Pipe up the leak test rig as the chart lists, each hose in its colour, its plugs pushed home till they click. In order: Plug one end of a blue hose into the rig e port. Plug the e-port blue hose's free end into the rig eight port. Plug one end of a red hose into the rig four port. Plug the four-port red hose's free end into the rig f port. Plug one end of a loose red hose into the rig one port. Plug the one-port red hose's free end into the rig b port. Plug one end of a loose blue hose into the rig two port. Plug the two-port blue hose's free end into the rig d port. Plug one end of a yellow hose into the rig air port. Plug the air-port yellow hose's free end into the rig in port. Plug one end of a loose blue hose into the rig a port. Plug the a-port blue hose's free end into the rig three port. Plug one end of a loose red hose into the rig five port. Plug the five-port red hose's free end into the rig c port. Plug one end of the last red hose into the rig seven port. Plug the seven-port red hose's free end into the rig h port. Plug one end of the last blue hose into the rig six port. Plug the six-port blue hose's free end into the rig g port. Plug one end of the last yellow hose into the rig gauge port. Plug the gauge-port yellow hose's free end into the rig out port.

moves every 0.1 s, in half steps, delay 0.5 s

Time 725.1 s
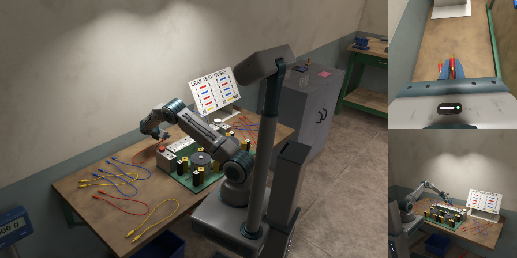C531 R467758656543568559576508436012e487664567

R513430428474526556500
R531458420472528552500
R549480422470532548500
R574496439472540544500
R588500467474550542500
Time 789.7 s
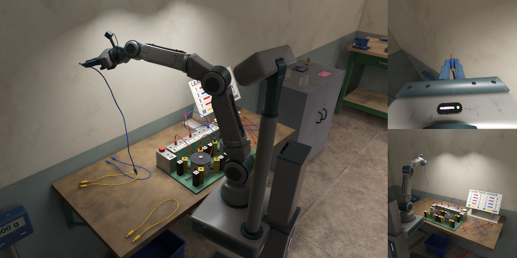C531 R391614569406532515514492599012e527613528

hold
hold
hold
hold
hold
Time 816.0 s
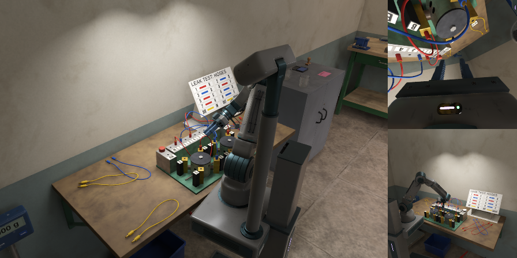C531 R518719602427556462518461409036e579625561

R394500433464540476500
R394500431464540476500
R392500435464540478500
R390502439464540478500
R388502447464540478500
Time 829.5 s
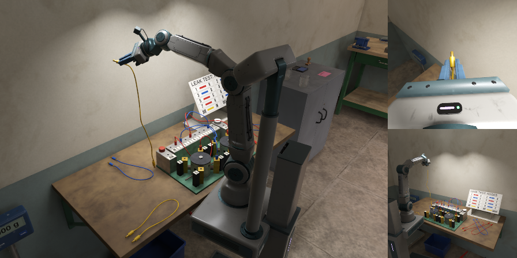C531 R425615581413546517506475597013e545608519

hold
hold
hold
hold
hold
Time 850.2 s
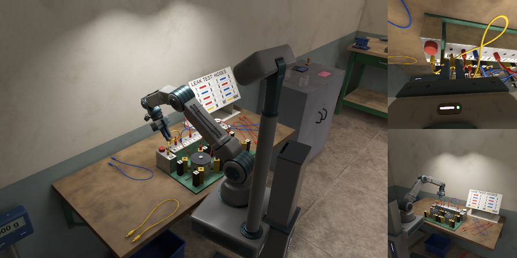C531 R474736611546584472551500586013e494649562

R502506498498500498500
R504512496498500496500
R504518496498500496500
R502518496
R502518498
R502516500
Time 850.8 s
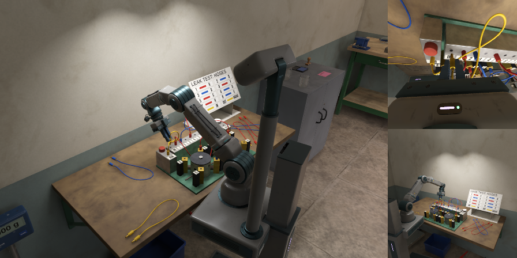C531 R474737611546584473551500586013e493649562

R500514500
R500514500
hold
hold
hold
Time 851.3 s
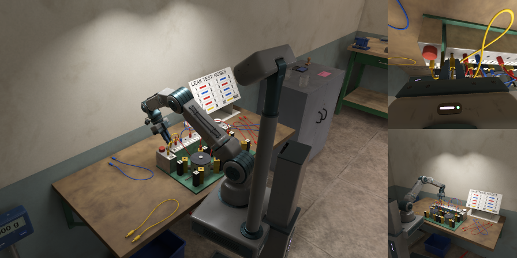C531 R475741610548583472551500586013e492651562

R502514500
R502524498
R502530498
R502532498
R504526498502500502500
hold
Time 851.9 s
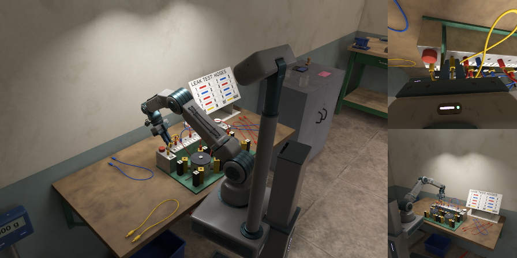C531 R474743610548583472551500586013e492652563

hold
R502516498500500502500
R502508498500500500500
R500502498
R500496498
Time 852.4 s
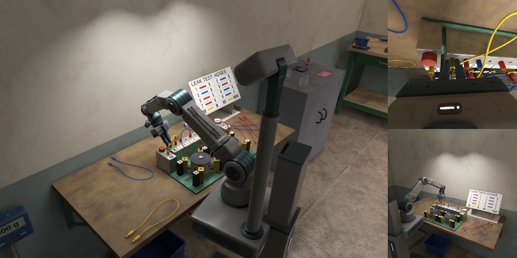C531 R474745610548583472551500586013e491654564

hold
hold
R500496500498500500514
hold
hold
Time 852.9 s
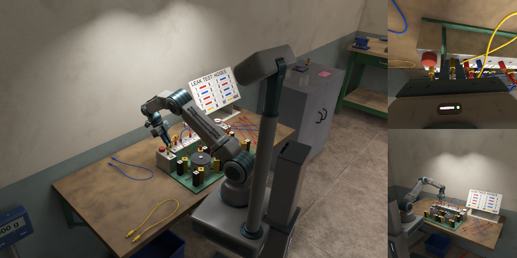C531 R474745610548583472551499586013e491654563

hold
R500500500
R496488502
R490472506
R478444514
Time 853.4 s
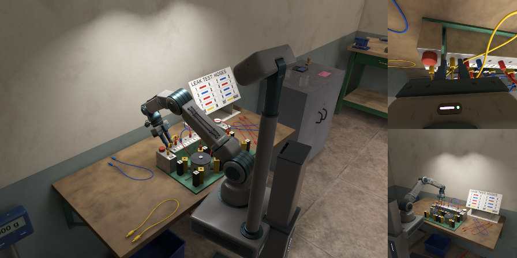C531 R474744610548583472551500586027e491653563

R468422518
R458408522502500502500
R452412520506500506509
R440444516512500518500
R428482509518500530500
R414522505526500540500e510470478
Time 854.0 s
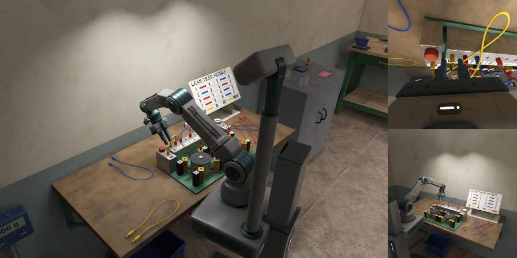C531 R472739611548583471551500586027e491653563

R406546501530502548500e510462468
R404558501532502552500e510462464
R402558501534502552500e508464462
R400554501534500554500
R396548499534500554500e496478464
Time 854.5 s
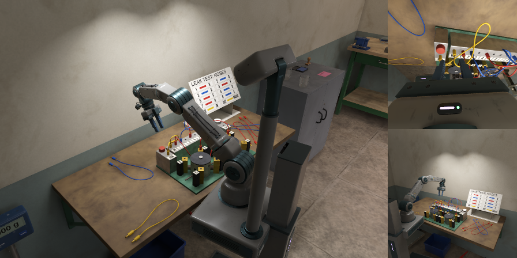C531 R459723616538590478551499586036e492651562

R396540499534500554500e482490458
R392534499534502554500e478500462
R394532499534500556500e484510482
R400534501532500556500e494518514
R416546501532500552500
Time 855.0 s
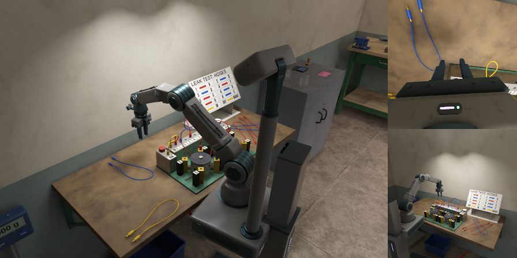C531 R435736616498600505553497585036e493644554

R430554502530502548500
R444558502526502542500e529568618
R456556502520500536500e517582602
R470548496514498526500
R484536498508498516500
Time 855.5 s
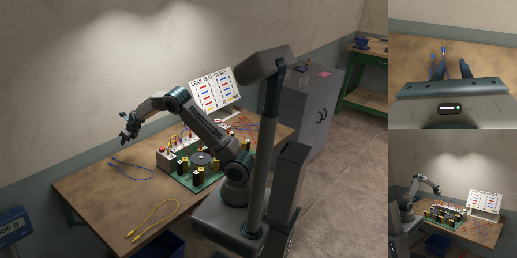C531 R408745615454583531554499584036e489645549

R496520500
R500510500500500502500
hold
hold
hold
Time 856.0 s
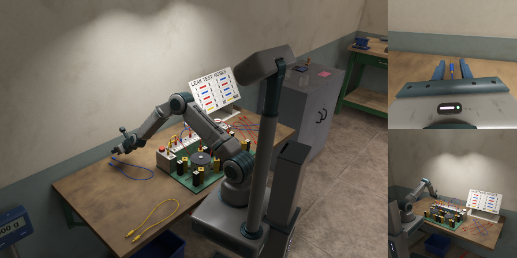C531 R395759616432557546556499583036e493660571

R496512502500500498493
R492526502
R490538502498500498500
R492540502
R494532502
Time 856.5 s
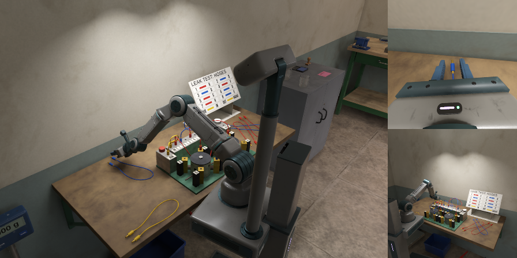C531 R395761616431555547556500583036e493663573

R496528500
R498518500
R502512500
hold
hold
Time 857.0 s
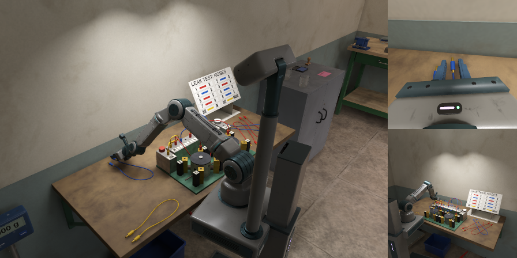C531 R393768616431556546556500583029e491668574

hold
R500500500500502498471
hold
R498500500500500500500
R500500500
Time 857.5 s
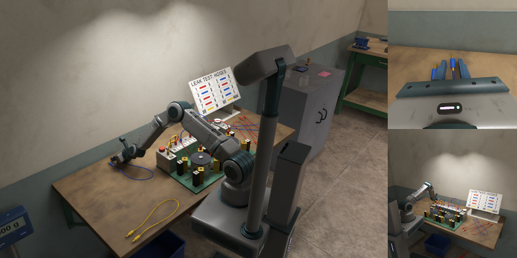C531 R393772616431556546556500583029e490672575

hold
hold
hold
R500486500
R502470498504496498500
R506444492514486494500
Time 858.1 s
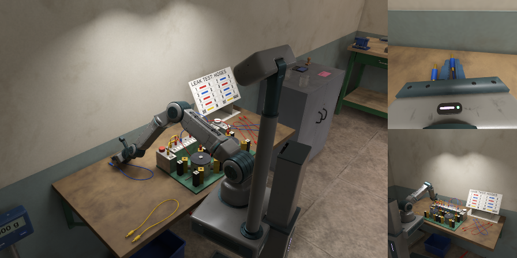C531 R393772616432556547556500583012e489672575

R514426482528474488500e516432474
R522410472544458482500e524416468
R526406464558446478500
R530406460564442476500
R532408458568440478500
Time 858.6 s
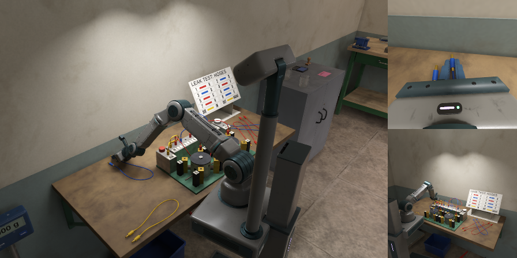C531 R393768616431556546555498584012e490670574

R530406456570440480500
R532406458570442482500
R532408458570444482500
R536414456570444484500
R544428452570444484500e552442458
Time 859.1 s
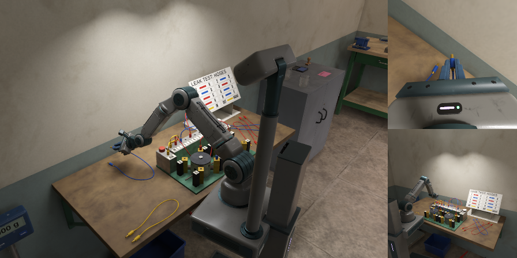C531 R399746608423550540515453587012e497651567

R558450450566444482500e550448460
R572474443562446480500
R584490443558446478500
R590502441556446478500
R592504445554446480500
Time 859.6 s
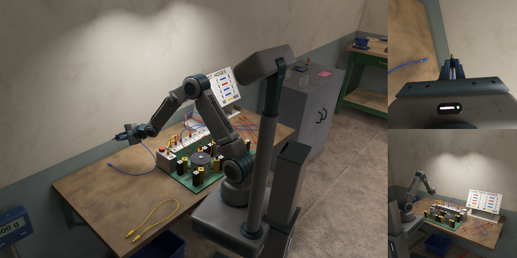C531 R407723597413542526470413539012e509633558

R592506457554448482500
R592506475552450482500
R592506497550452482500
R594506517550454484500
R594504531548456484500
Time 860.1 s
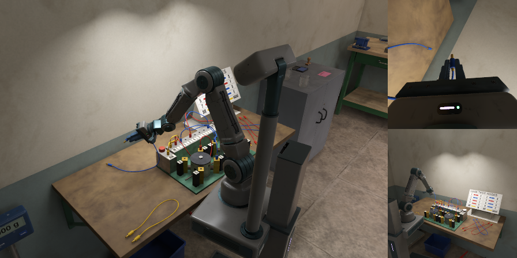C531 R426718583413549508451417473012e522621548

R594506537548456484500
R598510535546456484500
R602518531542456482500
R608528521536454480500
R610536511534452480500
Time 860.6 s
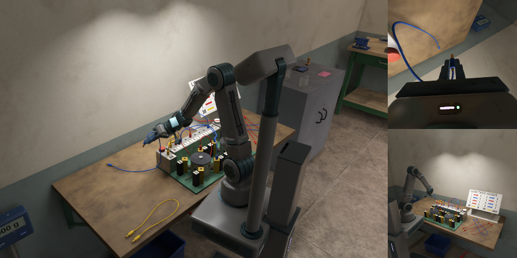C531 R449719580420560498463448423012e533615541

R610544501530452480500
R602546497524456480500
R578552499516464484500
R548554504510476488500
R522546506506488494500
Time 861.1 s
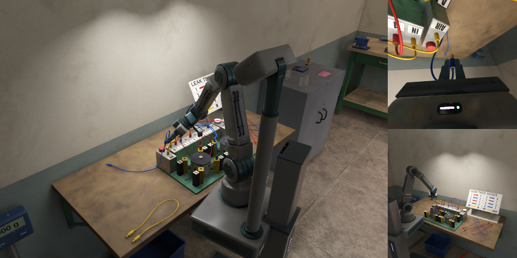C531 R475723587432573492494484401012e540613540

R508532502
R502516500
R500506500500500500500
hold
hold
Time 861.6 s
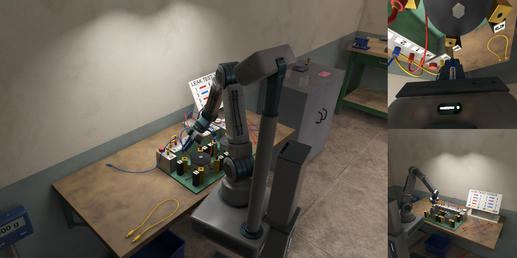C531 R495735587446583486524499403012e541614545

hold
R500506504500500498500
R502514504502500494500
R502518504
R502518502
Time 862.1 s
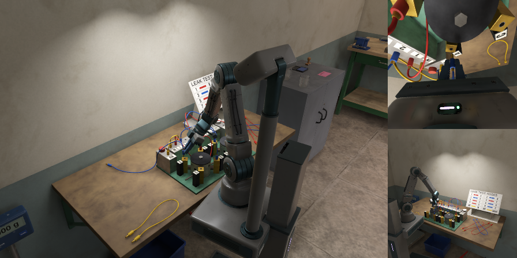C531 R495738587446583486525500403012e540616548

R502516500
R500516500
R500514500
R500520500
hold
hold
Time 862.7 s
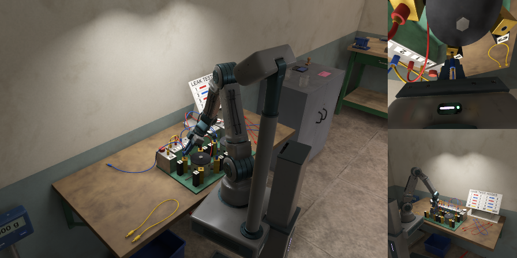C531 R495741588449585487525500403012e539617550

hold
R498518500
hold
hold
hold
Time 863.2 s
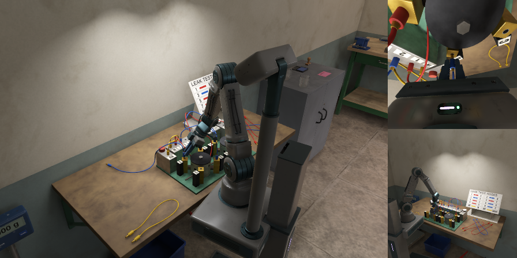C531 R496743588447584487525500403012e539618552

R498490500
R498478500
R498466500
R498464500
R500478500
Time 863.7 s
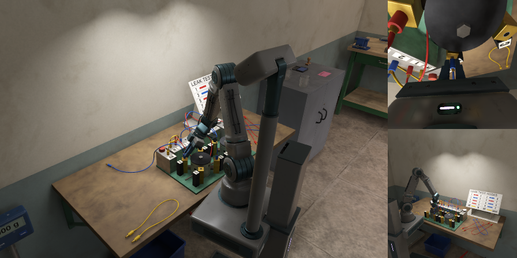C531 R496745588448585487525500403013e538618553

R500492500
hold
hold
hold
hold
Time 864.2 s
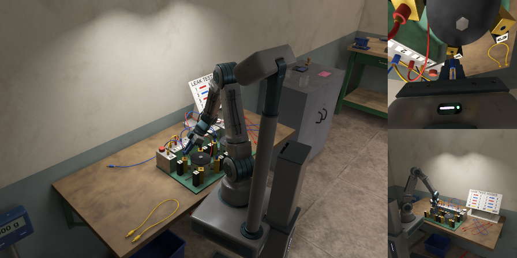C531 R496739588448585487524500403013e539616548

hold
R494506498498500506500
R490514498498500512500
R492520500498500510500
R496520500498500506500
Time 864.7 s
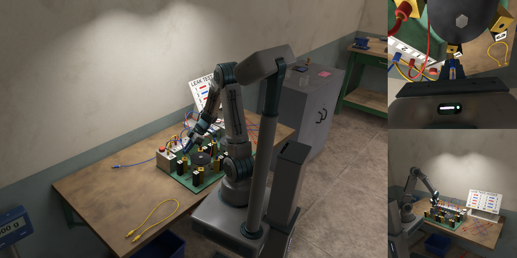C531 R496738588448585487525500403013e540616547

R498516498
R500516498
R502516500
R500520500
R500522500
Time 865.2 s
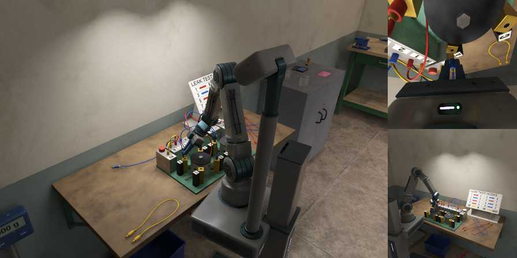C531 R494741588444582486525500403013e539617551

hold
hold
hold
R500506500
R500494500
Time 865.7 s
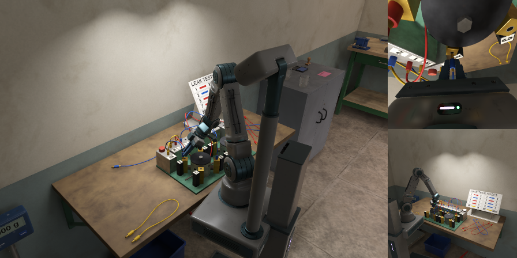C531 R494743587441580485525500403013e539619555

R500482500
R500472500
R500478500
hold
hold
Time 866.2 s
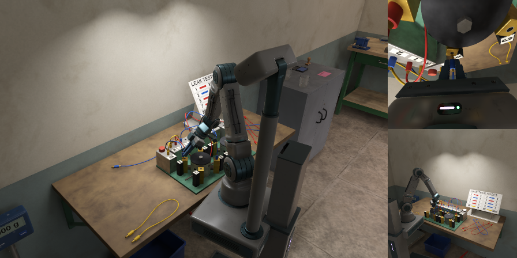C531 R494743587442580485525500403013e539619554

hold
hold
R504502500
R506502502
R508504502
